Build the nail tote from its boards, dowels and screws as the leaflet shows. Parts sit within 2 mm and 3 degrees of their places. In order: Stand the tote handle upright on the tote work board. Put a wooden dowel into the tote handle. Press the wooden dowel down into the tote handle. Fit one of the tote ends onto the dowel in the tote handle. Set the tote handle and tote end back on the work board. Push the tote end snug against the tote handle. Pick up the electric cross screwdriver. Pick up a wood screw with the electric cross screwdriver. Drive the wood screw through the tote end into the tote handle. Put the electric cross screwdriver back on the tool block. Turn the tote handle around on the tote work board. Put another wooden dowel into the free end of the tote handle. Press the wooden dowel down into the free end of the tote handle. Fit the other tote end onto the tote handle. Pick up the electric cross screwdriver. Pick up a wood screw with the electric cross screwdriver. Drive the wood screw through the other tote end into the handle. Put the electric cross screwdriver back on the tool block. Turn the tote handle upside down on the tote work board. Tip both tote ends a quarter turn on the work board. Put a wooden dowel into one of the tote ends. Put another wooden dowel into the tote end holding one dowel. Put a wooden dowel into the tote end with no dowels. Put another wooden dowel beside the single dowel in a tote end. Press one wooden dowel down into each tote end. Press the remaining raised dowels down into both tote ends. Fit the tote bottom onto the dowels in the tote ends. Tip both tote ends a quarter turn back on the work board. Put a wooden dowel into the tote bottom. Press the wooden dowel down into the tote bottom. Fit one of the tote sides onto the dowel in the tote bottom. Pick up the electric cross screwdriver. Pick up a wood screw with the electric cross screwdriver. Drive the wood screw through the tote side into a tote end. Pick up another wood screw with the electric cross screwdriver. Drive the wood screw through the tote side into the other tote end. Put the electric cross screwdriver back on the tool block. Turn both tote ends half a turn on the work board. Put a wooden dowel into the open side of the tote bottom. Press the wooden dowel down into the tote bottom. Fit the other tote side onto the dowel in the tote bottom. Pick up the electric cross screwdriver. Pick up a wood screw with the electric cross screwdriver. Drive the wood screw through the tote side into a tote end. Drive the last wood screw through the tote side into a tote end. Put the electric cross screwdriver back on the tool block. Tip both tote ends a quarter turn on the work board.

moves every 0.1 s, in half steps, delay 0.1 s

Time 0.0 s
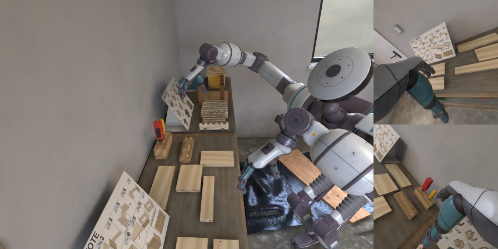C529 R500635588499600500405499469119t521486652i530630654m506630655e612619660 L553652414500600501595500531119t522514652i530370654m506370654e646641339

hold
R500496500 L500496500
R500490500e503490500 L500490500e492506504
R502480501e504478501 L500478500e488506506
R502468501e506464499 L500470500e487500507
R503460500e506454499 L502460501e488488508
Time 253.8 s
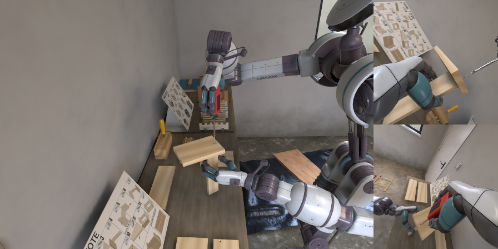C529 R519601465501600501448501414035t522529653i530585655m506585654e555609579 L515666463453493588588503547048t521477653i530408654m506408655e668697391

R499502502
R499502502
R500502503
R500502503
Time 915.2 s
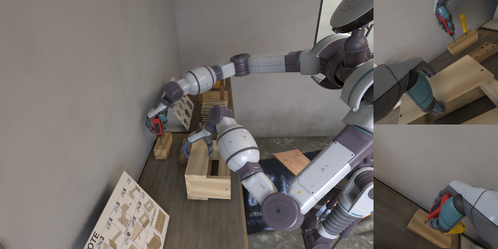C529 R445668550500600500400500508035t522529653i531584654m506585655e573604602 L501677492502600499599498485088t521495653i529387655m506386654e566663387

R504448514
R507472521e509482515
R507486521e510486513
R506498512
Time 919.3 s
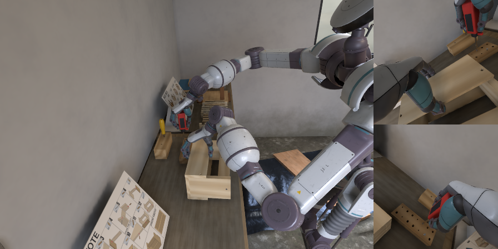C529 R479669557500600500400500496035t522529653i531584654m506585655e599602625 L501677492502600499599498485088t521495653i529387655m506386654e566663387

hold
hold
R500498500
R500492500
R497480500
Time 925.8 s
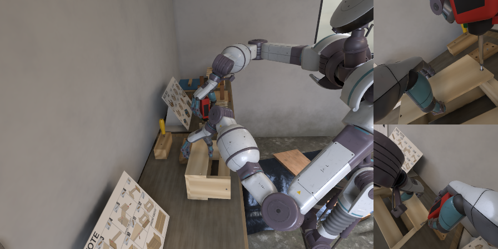C529 R512637525500600499404500472035t523529653i531584654m507585654e602590629 L501677492502600499599498485088t522495653i529387655m506386654e566663387

R500506500
R498504499
R498504499
hold
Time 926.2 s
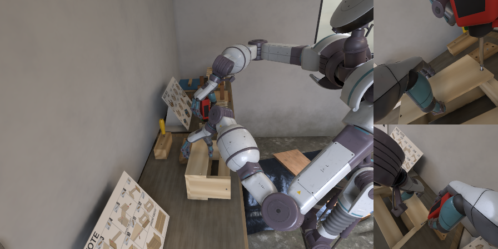C529 R512638525500600499404500472035t523529653i531584654m507585654e602590629 L501677492502600499599498485088t522495653i529387655m506386654e566663387

R500502500
hold
hold
R499506502
R499510502
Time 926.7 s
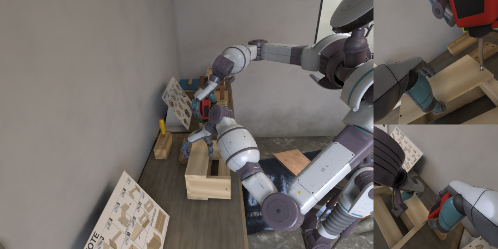C529 R512638525500600500404500472035t523529653i531584654m507585654e602591629 L501677492502600499599498485088t522495653i529387655m506386654e566663387

R500514500
R500516500
hold
R499516502501500498500
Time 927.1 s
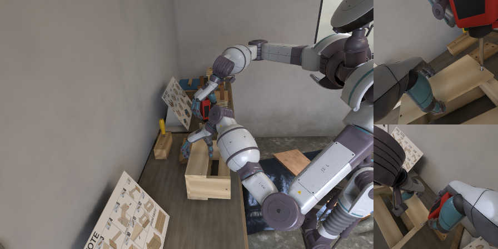C529 R512639525500600499404500472035t523528653i531583654m507585654e602591629 L501677492502600499599498485088t522495653i529387655m506386654e566663387

R499518502
hold
R497516503t503541486i498473491m499486495
R497516503
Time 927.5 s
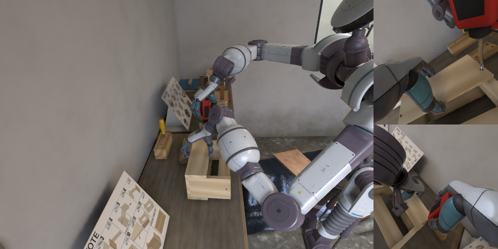C529 R512639525500600500404500471035t523528653i531583654m507585654e602591628 L501677492502600499599498485088t522495653i529387655m506386654e566663387

hold
hold
R499516504
hold
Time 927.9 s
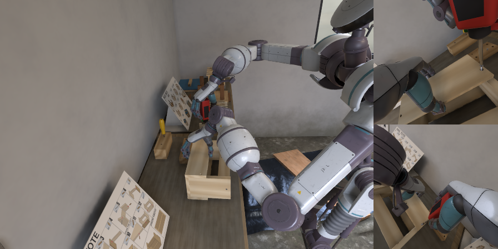C529 R512639525500600499404500471035t522529653i529584654m506585654e602591628 L501677492502600499599498484088t522495653i529387655m506386654e566663387

hold
R497516503
R499516502
R499518502
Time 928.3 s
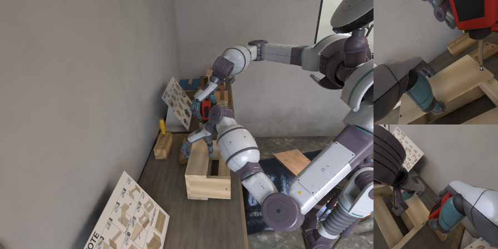C529 R512639525500600499404500471035t521529653i529584654m506585654e602591629 L501677492502600499599498484088t522495653i529387655m506386654e566663387

hold
hold
hold
R499516504
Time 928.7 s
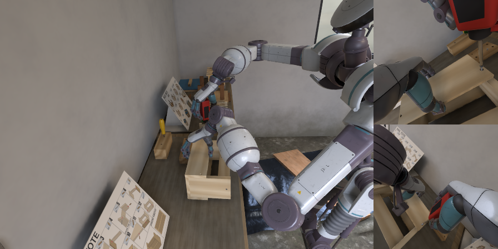C529 R512640525500600499404500471035t521529653i529584654m506585654e602591628 L501677492502600499599498484088t522495653i529387655m506386654e566663387

hold
hold
Lt502456495
hold
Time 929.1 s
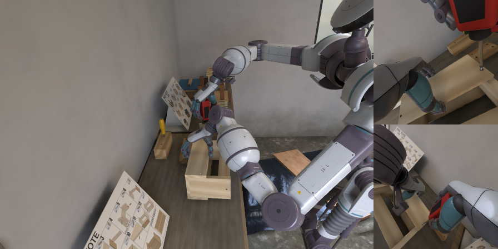C529 R512640525500600499404500471035t521529653i529584654m506585654e602592629 L501677492502600499599498484088t522495653i529387655m506386654e565663387

R497516503
R497518503
R499522504
R499524504
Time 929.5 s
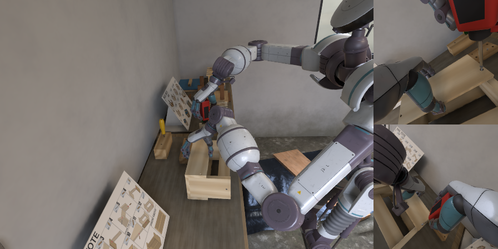C529 R512640525500600499404500471035t520529653i529584654m506585654e602592629 L501677492502600499599498485088t522495653i529387655m506386654e565663387

R499526504
hold
R499526504
hold
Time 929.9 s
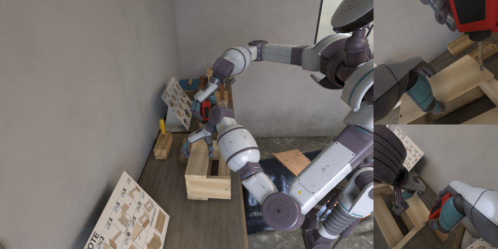C529 R512640525500600499404500471035t520529653i529583654m506586654e602592629 L501677492502600499599498485088t522495654i529387655m506386654e566663387

R499528504
hold
hold
hold
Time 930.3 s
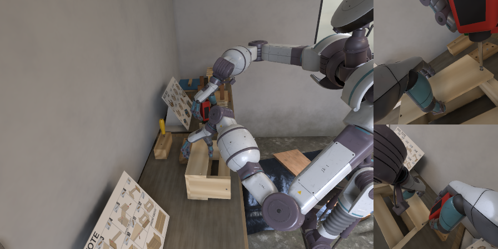C529 R512641524500600499404500471035t519529652i529583654m506586654e602592629 L501677492502600499599498485088t522495654i529387655m506386654e566663387

hold
R498526506
hold
R499526504
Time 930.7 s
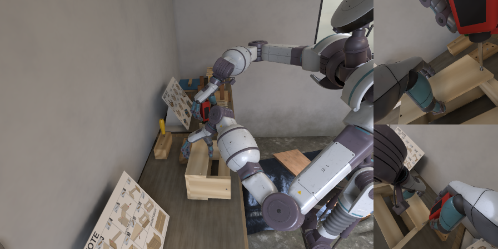C529 R512641525500600499404500471035t519529652i529583654m506586654e602592629 L501677492502600499599498485088t522495654i529387655m506386654e566663387

R499526504
R499526504
hold
R498528506
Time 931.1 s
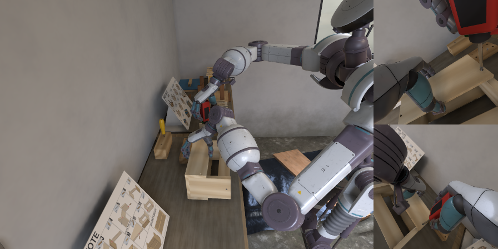C529 R512641524500600499404499471036t518529652i529583654m506587654e602592629 L501677492502600499599498485088t522495654i529387655m506386654e565663387

hold
hold
hold
R499526504
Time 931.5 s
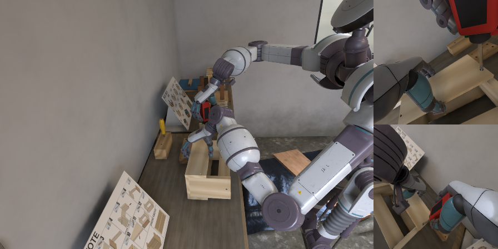C529 R512642524500600499404500470036t517529652i529583654m506587654e602593629 L501677492502600499599498485088t522495654i529387655m506386654e566663387

R499528504
hold
hold
hold
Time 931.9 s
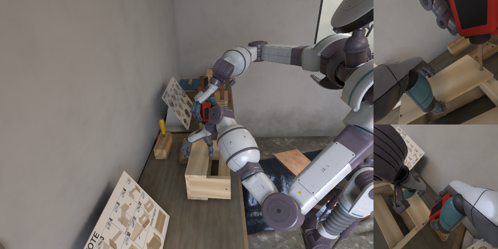C529 R512642524500600499404499470036t516529652i529583654m506587654e602593629 L501677492502600499599498485088t522495654i529387655m506386654e566663387

R498528506
hold
hold
hold
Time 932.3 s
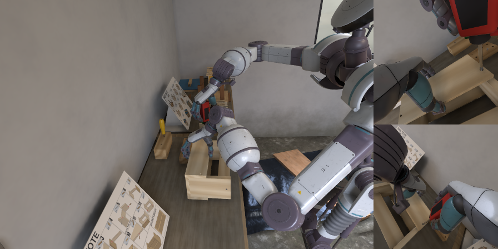C529 R512642524500600499404499470036t516529652i530583654m506587654e602593629 L501677492502600499599498485088t522495654i529387655m506386654e566663387

hold
R499528504
hold
hold
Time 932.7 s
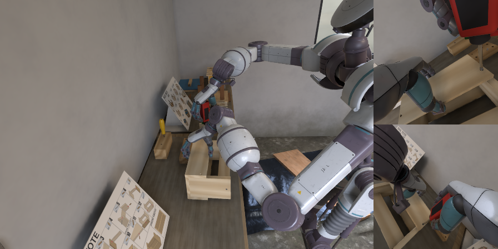C529 R512642524500600499405499470035t515529652i530583654m506588654e602593629 L501677492502600499599498485088t522495654i529387655m506386654e565663387

hold
R498528506
hold
hold
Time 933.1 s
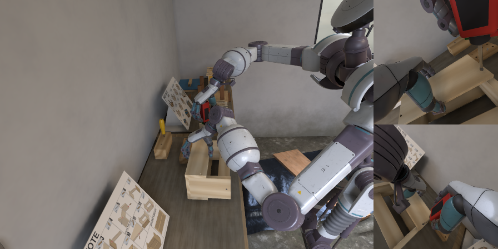C529 R512643524500600499405499470035t514529652i530582654m506588654e602593629 L501677492502600499599498485088t522495654i529387655m506386654e565663387

hold
R499528504
hold
hold
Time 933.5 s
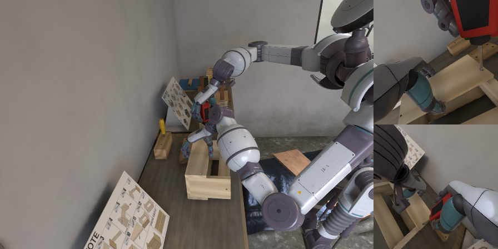C529 R512643524500600499405499470035t514529652i530582654m506588654e602593629 L501677492502600499599498485088t522495654i529387655m506386654e565663387

hold
hold
R499528504
hold
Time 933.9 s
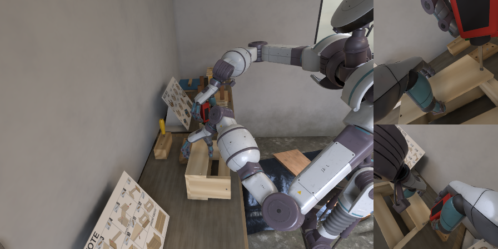C529 R512643524500600499405499470035t513529652i530582654m507588655e602593629 L501677492502600499599498485088t522495654i529387655m506386654e565663387

hold
R498528506
hold
hold
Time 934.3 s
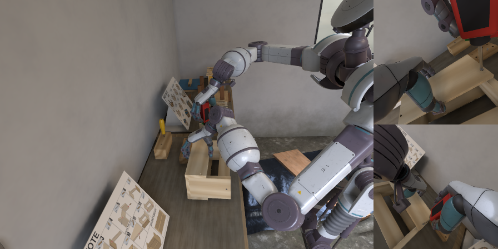C529 R512643524500600499405499470035t513529652i530582654m507588655e602593628 L501677492502600499599498485088t522495654i529387655m506386654e565663387

R499528504
hold
hold
R499528507
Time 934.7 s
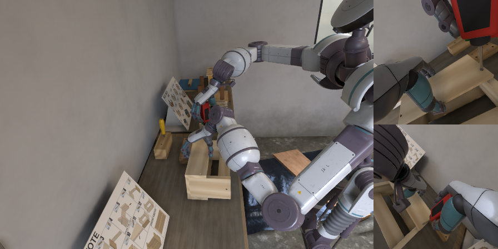C529 R512643524500600499405499470035t512529652i530582654m507588655e602593628 L501677492502600499599498485088t522495654i529387655m506386654e566663387

hold
R499528504
R499528504
hold
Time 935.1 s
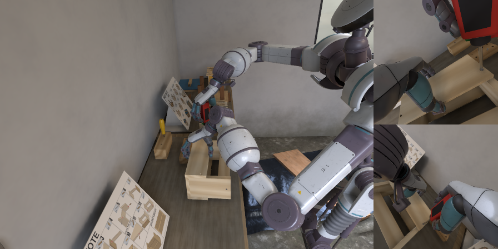C529 R512644524500600499405499470035t512529652i530581654m507588655e603594629 L501677492502600499599498485088t522495654i529387655m506386654e566663387

hold
R499528504
hold
R499528504
